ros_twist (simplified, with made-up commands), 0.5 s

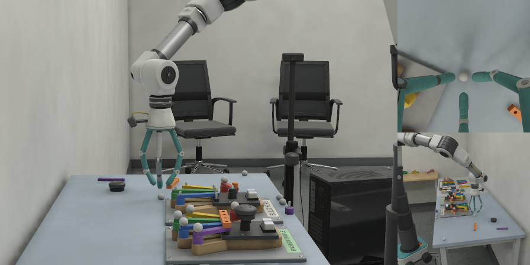R 405 -522 49, 0 0 -100, -64 -77 0, 31, tips 0 -22 199, 19 11 199, -19 11 200. Base. Camera 1352 867 458, -60 -78 -16, -79 61 0

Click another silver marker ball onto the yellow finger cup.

twist: {linear: {x: 0.000, y: 0.002, z: -0.058}, angular: {x: 0.00, y: 0.00, z: 0.00}}
gripper: {position: 0.030}
thumb: {thumb_x: 0.000, thumb_y: 0.000, thumb_z: 0.000}
index: {index_x: 0.000, index_y: 0.000, index_z: 0.000}
middle: {middle_x: 0.000, middle_y: 0.000, middle_z: 0.000}
cmd_vel: {linear: {x: 0.000, y: 0.000}, angular: {z: 0.000}}
